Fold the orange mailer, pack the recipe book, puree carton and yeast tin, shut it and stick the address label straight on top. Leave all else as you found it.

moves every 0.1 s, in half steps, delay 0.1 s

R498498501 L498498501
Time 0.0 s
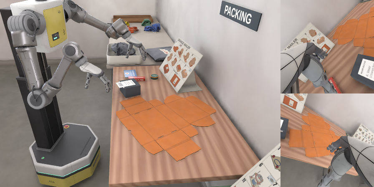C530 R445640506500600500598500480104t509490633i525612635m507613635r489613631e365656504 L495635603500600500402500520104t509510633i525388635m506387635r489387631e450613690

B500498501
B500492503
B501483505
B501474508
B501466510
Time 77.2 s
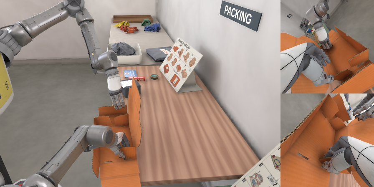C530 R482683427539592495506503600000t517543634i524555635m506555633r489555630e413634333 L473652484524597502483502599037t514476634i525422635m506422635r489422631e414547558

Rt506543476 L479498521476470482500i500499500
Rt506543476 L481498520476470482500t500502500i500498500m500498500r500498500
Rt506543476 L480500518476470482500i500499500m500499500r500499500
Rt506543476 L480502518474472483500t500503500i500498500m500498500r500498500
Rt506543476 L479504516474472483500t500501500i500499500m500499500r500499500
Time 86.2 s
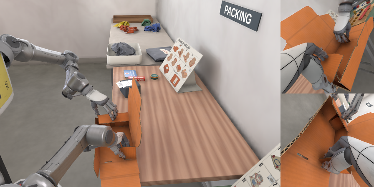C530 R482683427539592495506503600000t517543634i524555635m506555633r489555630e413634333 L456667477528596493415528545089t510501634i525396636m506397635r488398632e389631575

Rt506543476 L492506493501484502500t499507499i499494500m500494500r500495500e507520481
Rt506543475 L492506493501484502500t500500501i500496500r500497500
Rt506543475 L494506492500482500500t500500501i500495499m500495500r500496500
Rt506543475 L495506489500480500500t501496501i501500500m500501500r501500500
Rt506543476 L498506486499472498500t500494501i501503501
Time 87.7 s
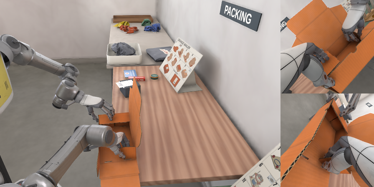C530 R482683427539592495506503600000t517542634i524555635m506555633r489555630e413634334 L454668474535594501407535514063t512487636i524406637m506408635r489400632e391646561

Rt506543475 Lt502468493i499516498r500506500
Rt506543475 Lt501477496i500510499m500500499
Rt506543475 Lt500486498i500503499m500497500
Rt506543476 Lt500493499i501499499m500494500
Rt506543476 Lt500497500i501496500m500494501
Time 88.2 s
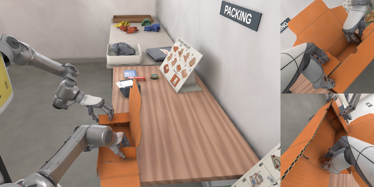C530 R482683427539592495506503600000t517542634i524555635m506555633r489555630e413634334 L455668474537593500408536513063t512490634i524411635m506410635r489408632e390646561

Rt506543475 Lt500496500
Rt506543475 Lt500497500i501496501m500498501
Rt506543475 Lt500494500i501502500m500503500r500504500
Rt506543476 Lt500495500i501502500m500503500r500505500
Rt506543476 L503506496502498510500t500497500i501500500m500501500r500501500e515494495
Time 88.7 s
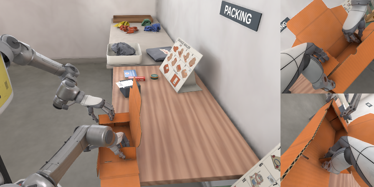C530 R482683427539592495506503600000t517542634i524555635m506555633r489555630e413634334 L455668473536593500407536513068t512491634i524407636m506406635r489410632e391646560

Rt506543475 L503506496504500518500t500499500i501499500m500499500r500496500
Rt506543475 L503508501505508520500t499505500i500494500m500495500r500489500
Rt506543475 L503508505506518517500t500503500i501497500m501498500r500494500
Rt506543476 L502510510505524515500t499506499i501494500m501495500r500494500
Rt506543476 L504510514504526514500t499508499i502492500m501492500r500494500
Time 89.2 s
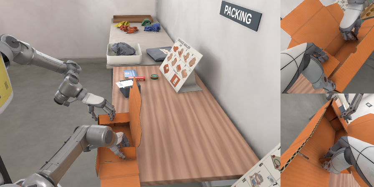C530 R482683427539592495506503600000t517542634i524555635m506555633r489555630e413634334 L455667474526596502406525522075t511495634i524403635m506404635r489403632e394642562

Rt506543475 L506510513502528510500t498510499i502490500m501490501r500493500
Rt506543475 L512510512502530508500t500502500i502496500m501495501r500499500
Rt506543475 L516510510501530506500i501499500m500496501r500501499
Rt506543476 L518510509500530504500i500499499m500501501r500500499e494456534
Rt506543476 L519510507499526503500t500498501i500503500m500503501r500502500e498460528
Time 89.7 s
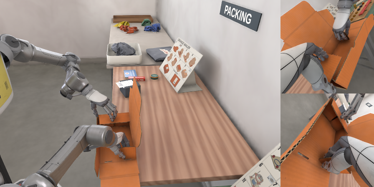C530 R482683427539592495506503600000t517542634i524555635m506555633r489555630e413634334 L456667477522598498413521545089t510503633i525397635m506398634r489399631e393631571

Rt506543475 L520510504499524503500i500505500m500505501r500504500
Rt506543475 L519510502499522503500i500506500m500504501r500506500
Rt506543475 L517512503499522503500t500501500i500505500m500503501r500505500
Rt506543476 L518512505499526503500i500506500m500502501r500505500
Rt506543476 L520512504499532503500t500496500i500504500r500505500
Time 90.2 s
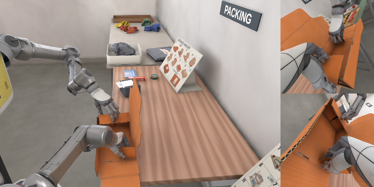C530 R482683427539592495506503600000t517542634i524555635m506555633r489555630e413634334 L460667478522597492425522563080t510501634i525402635m507408634r489404631e392623577

Rt506543475 L520512506499536503500t501480501i499511500m499504501r500504500
Rt506543475 L521512503498538501500t501471500i499516500m499505501r500504500
Rt506543475 L521512503499538503500t502461495i499524498m499510500
Rt506543476 L521512503502540504500t503457490i499528496m500511499r500505500
Rt506543476 L525514502504540503500t503459490m500510499
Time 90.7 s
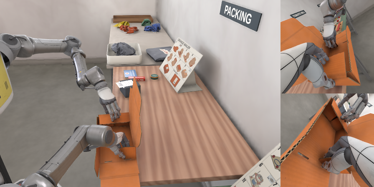C530 R482683427540592495506503600000t517542634i524555635m506555633r489555630e413634334 L463667478518597483449524583058t512487635i524411635m506415634r489410631e396608580

Rt506543475 L526512499503540501500t504457487i499527495m500516498r500506500
R490548494t506543475 L524502491503532501500t503468490m500513499r500507500
Rt506543475 L517504481503524501500t501479494i500507499m500507500r500510500
Rt506543475 L518504483505520497500t500488498i501499501m500500502r500511500
Rt506543475 L523504492506516495500t500494499i501492502m500496502r500509500
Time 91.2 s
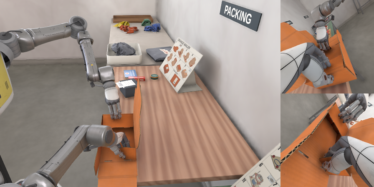C530 R482683427540592494507503600000t517542634i524555635m506554632r489553629e413634333 L466668480512597481475522594026t514477633i523437632m506433633r489424631e415570566

Rt506543475 L529506495511516495500t500495500i500496502m500498501r500502500
Rt506543475 L522512494517518494500t500498500i499503499m500502499r500494500
Rt506543475 L519522493520514491500r500492500
Rt506543475 L514532491520506491500t500498499i499504498m500501498r500494500
Rt506543475 L510538498518502491500t501497499m500500499
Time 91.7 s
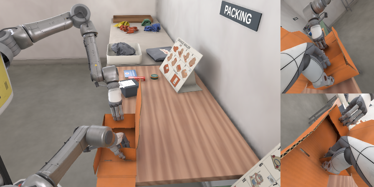C530 R482683426540592495507503600000t517542634i524555635m506554633r489553629e413634333 L471670479517598493485510598031t513481634i523435632m506433632r489420631e421562556

Rt506543475 L510542502517500494500m500499500r500499500
Rt506543475 L511546504514498496500t500497501i502489504m500494504r500501500
Rt506543475 L507542501t500493500i502493503m500496503r500505500
Rt506543475 L505542502504500498500t500494500r500508500
Rt506543475 L504540500512498501500t500495499r500509500
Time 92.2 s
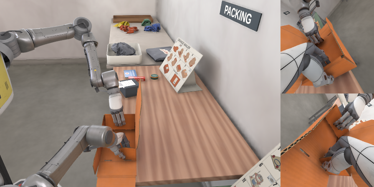C530 R482683426539592495507503600000t517542634i524555635m506554633r489553629e413634333 L473678480520598502485501599032t514476634i524427634m506428635r489422631e419577562

Rt506543475 L503532496516496501500t500495499i500503500m500503500r500507500
Rt506543475 L503522496t500495499i500504500m500503500r500506500
Rt506543475 L501514497t500494499m500503500r500501500
Rt506543475 Lt500493499i500504499r499500500
Rt506543475 Lt500491499m500502501r500501500
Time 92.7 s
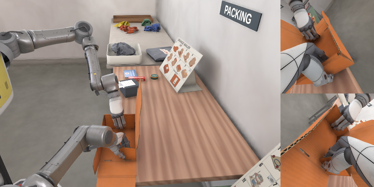C530 R482683427539592495507503600000t517542634i524555635m506554633r489553629e413634333 L474682481520597510483493598024t515472633i524431634m506432634r489431631e420582560

Rt506543475 Lt500490498i500504499r500501500
Rt506543475 Lt500489498i500504499m500503500
Rt506543475 Lt500488497i499505499m500504499r500501500
Rt506543475 Lt500487497
Rt506543475 Lt500485496i499505499m500504499r500502500
Rt506543475 Lt500484496m500505499
R493548494499502507500t506543475 L499508498499502503500t500483496i500506499
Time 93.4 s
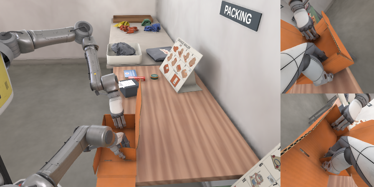C530 R482683427539592495507503600000t517542634i524555635m506554633r489553629e413634333 L474682481520597510483493598020t515470633i524435634m506433634r489432631e420582560

R499546487499508507500t506543475 L499508503496504502500t500481495i500506498m500505499r500502499
R501546484498512505500t506543475 L500508509494506501500t500480494i499508497m500507498r500503499
R501546484t506542476 L499508516492508502500t500479494i499510497m500508498
R502546486t506542476 L494512516490510502500t499480494i498513496m500511497e517448470
R502546486t506542476 L492512521490510502500t499482494i498515495m499513495r500506498e534416431
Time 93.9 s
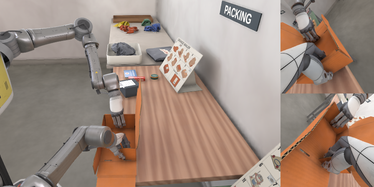C530 R482683425539592493512503599000t517543633i525555635m507556633r489556629e412636333 L473682482520598504489498599018t516466633i525432635m507431636r489430632e421577559

R502546486t506542476 L501506535493508499500t499482494i498517494e534408418
R503546483t506542476r500497499 L504504542495508498500t501479492i499516494m500512495r500505498e522438439
Rt506542476r500497499 L504502547496508500500t501480493i499519494m500514495e508472474
R503546488t506542475 L496506548495508503500t501481492i498521493r500507498e500490496
R501546488t506543475r500495498 L494508543495506503500t501482492m499517494r500507498e498502505
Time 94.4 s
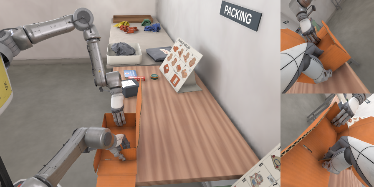C530 R483683424539592494511502599000t517542634i525554635m507558633r489561631e412635332 L474681486522597494498507600017t517459631i525426637m507426637r488426633e427561545

Rt506543475r500494498 Lt501483492i497525492m500519493e496500506
Rt506543476r500494498 Lt501483492m500520493
Rt506543476r500494498 L495508522t501483492i498528491
Rt506543476 Lt501482491
Rt506543475r499495498 Lt501481490i497529490m499521492
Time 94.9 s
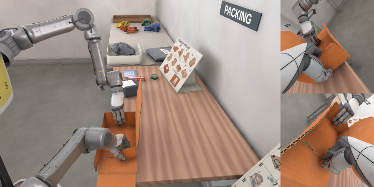C530 R483683424540592494510502599000t517542634i524553635m507559634r489563631e412635332 L474680488521597490500510600016t518456630i525424637m507424638r488425633e427561545

R500546487t506543475 L496510524503500501500t501480490m499522492r500510497
R501546484t506543475 L496508529499500503500t501479490i497530490e494510516
R500546480t506543475r500496499 L496506533496500502500t501478489i498531489
R501546479t506543475 L496506537496498502500t502478488m500523492
R500546480t506543475r500495499 L495508536498498501500t502478488i497533488m500524491e489508523
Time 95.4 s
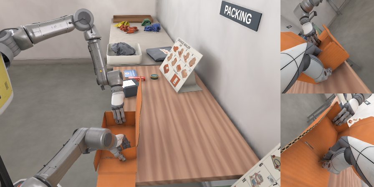C530 R483683424540592495510502600000t517542634i524553635m507561634r489566631e412635332 L474680490521597487501513599015t518455630i525423637m506423638r488424633e426562547

Rt506543475r499495498 L494508529t502477487e491510519
Rt506543476 Lt502477487i497534488
Rt506543476r499495499 Lt502476487m499525491
Rt506543476r499496499 Lt502476486i498535487r501511496
R501546479t506542475 Lt502476486
Rt506542475 Lt502476486m500525490
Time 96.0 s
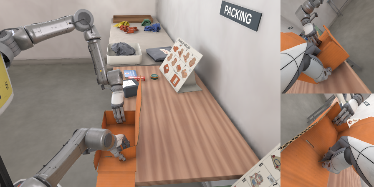C530 R483683424540592496509501600000t517543634i525554635m508562635r490568630e411635331 L474680491521597486502514599014t518453630i522423637m506423638r488423633e425563550

R500542482t506542475r499496499 L497510521t502476486r500510497
R499536485t506542475 L497510517t502476486
R500528491t506542475r499496499 L496512511t502476486e494514516
R500520500t506542475 L495512504t502476486e493520519
R499514512496508506500t506542475r499497500 L495512498501496502500t502475486r501509497e493522519
R499512521497508504500t506542475 L497510493t502473485e497522512
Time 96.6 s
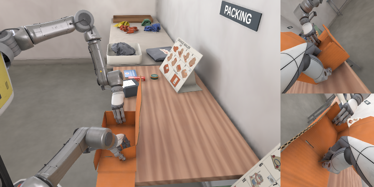C530 R483682424538592494510502600000t517543634i525554635m508562635r490567630e412634332 L474681490521597486501514599014t518455630i521425637m506425637r488425632e425565551

R499508527499508503500t506542475r499498500 L497508488t503471484i500530488m500520492e500524509
R498506529t506542475r500497500 L496508486t503470483i501525490m500516494r500504499e498522510
R498504525498504501500t503525489i497486493m499494497r500499500 L497506484t504468482i501522491m499513495r500503500
R497504512t500502499i500497499m500501500r500501500 Lt503469483i501519492m499511496r500502500
Rt500499500i499499499m501503500r500503500 Lt503470483r500503500
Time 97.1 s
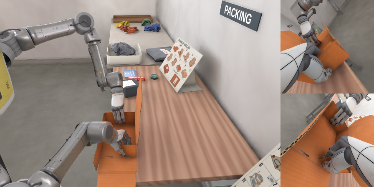C530 R483682431537593491514504599000t517543634i527556636m506556634r489564630e415637338 L474682490520597488499513599003t518455630i524437634m506436635r489433630e423568554

Ri499499500m501504501 Lt503470483i498519492r500503499
Rt500501500i499500500r500502500 Lt504470483
Rt500501499i500501499m500503500r500502500 L496506491t504470483r500504499
Rt500499499i499503499m500503500r500503500 Lt504470483
Rm500502500r500502500 Lt504470483m499510496
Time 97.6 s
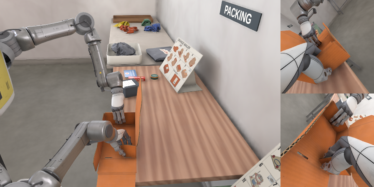C530 R483682431537593491515504599003t517539634i525557635m507561635r489567630e415637338 L474682489521597487499513599003t518455630i526437634m507436635r489434630e423568554

R498502501i500503500m500500501r501500500 Lt504469483r500504499
Ri500501500m500499500r500498500 Lt504470483
R498498496t500497500i500506500m500502500r500502501 Lt504470483
R498494492t499497501i500505501m499503500 Lt504469483r500505498
R499492487t499496501i500506501m499505501r500505501 Lt504469482i496520491
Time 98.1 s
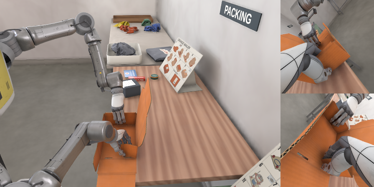C530 R482683431536593491514504599009t516537633i525562635m507563635r489569630e414637337 L474682488521597487499513599003t518455630i526437635m506436635r489434630e423568554

R496492486501502502500t499496501i500504501m499504501 Lt505469482m500510496
R487492486503506505500i500504500m500504500r500503501 Lt505469482
R472490491506514508500t499496500i500504500m500504500r500504500 Lt505469482
R458490495508520512500t500499500i500502500m500502500r500501500 Lt505469482
R449494500509524515500t499496500i500504500m500504500r500504500 Lt505469482
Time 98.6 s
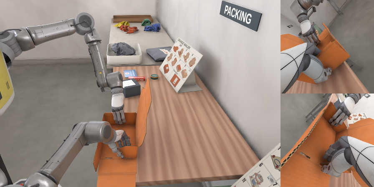C530 R480681428533594491519502598020t515532635i525569636m506569635r489574631e412637335 L474682488521597487500513599003t518455630i524436635m507436636r489434630e423568554

R456494510510526517500t500499500i500502500m500502500r500501500 Lt505469482
R473494526511526519500t499495500i500505500m500505500r500505500 Lt505469482
R489496543509526520500t500499500i500501500m500501500r500501500 Lt505469482
R500496553509526518500t499496500i500504500m500504500r500504500 Lt505469482
R508498554507524514500t500499500i500501500m500501500r500501500 Lt505469482r501506498
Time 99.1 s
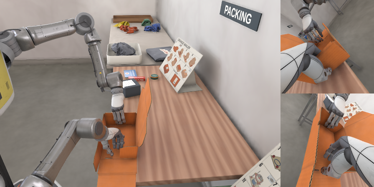C530 R471680433516599495540498591030t515528634i525574636m506574635r489579631e409644338 L474682488521597487500513599003t518455630i524436635m507436636r489434630e424568554

R511500552507518510500t499495500i500505500m500505500r500505500 Lt505469482i497520492
R514500549505512506500t500499500i500501500m500501500r500501500 Lt505469482m499509497
R517500545t499496500i500504500m500504500r500504500
R518502542501502502500t500499500i500501500m500501500r500501500
R520504542t499495500i500504500m500504500r500504500 Lt505469482i501519492
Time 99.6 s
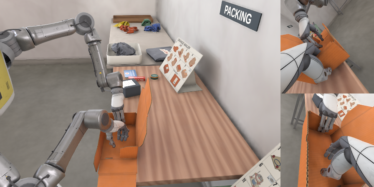C530 R474680447506600497553499585038t514524634i525578636m507578635r489583631e416648354 L474682488520597487500513599003t518455630i521436635m506435636r489434630e424568554

R518512534t500499500i500501500m500501500r500501500
R509528520t499496500i500504500m500504500r500504500
R503538507t499494500i500506500m500506500r500507500 Lt505469482i497521491
R498536501i500506500m500506500r500506500
R498534496t499495500i500506500m500504500r500503500
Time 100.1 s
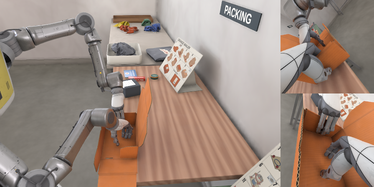C530 R478684454506600498553498584049t513518634i525582635m507584635r489589631e417649360 L474682488521597487500513599003t518454630i523436635m506435636r489434630e424568554

Ri500506500r500499500 Lt506469482i499519492
Rt499495500i500507500r500498500
Ri500508500r500497500
Rt499495501i501509501
Rt499494501i501510501 L502500499
Ri501511501 Lt506469481r500507497
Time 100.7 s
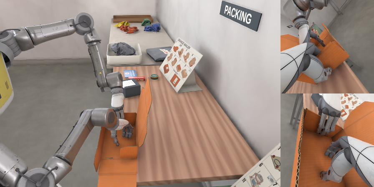C530 R478684454506600497553499585051t513517633i524582634m507586635r489588631e417649360 L474682488521597487500513599003t518454630i521436635m506435636r489434630e424568553

Rt499493501
Ri501512501
Rt499492501i501512501 Lt504479490i500513496m500506498r500505498
Ri501513501 Lt501495498i500503499m500502499r500501500
R497532493502498499500t498491501i501513501 L500500496503498496500t500501500i500499500m500499500r500499500
Ri501513501 L495496489511496486500
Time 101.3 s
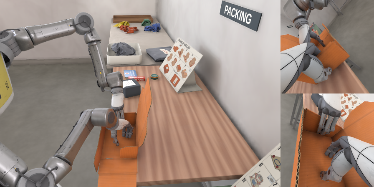C530 R478684454506600498553499585052t513517633i525584635m507587635r489588631e417649360 L474682488520597487500513599004t518455630i522435635m506435636r489434631e424568553

R497532493500498500500t498490501i501511501 L495490485518496476500i500499500m500499500r500499500
R498534492 L506486489517496470500t500499499m500499500r500498500
R498534492500498500500i501508500 L522488494511496466500t500498498i499497500m500497500r500497500
R498534490t498490501i501508500 L537490498505498464500i500499500r500499500
R499534489500498500500t498489501i501507500 L539498499502500466500t498508503i503500500m500502499r499501501
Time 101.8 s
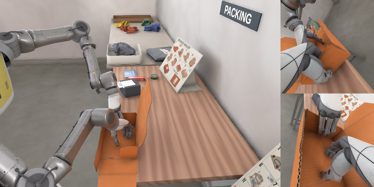C530 R478684454507600498552498585055t513517634i524589636m507587635r489588631e417648359 L475680487539592499498502600011t517461631i521433635m506433636r489432630e413585570

Rt499497501i500503500m500499500 L528504498501500473500t499502502i503504499m500505498r499506501
Rt500508499i500495499m500497499 L510508498500500480500t500495500i502508498m500507498r500508501
Rt501517497i499489499m500495499 L499508498499500485500t501483495i500511496m500507497r500503500
Rt501522496i499485499m500494499 L497508499500500487500t501487496i499508497m500505498r500502500
Rt501519497i499485499m500497499 L499510498500500487500t501484494i499508497m500505498r500502500
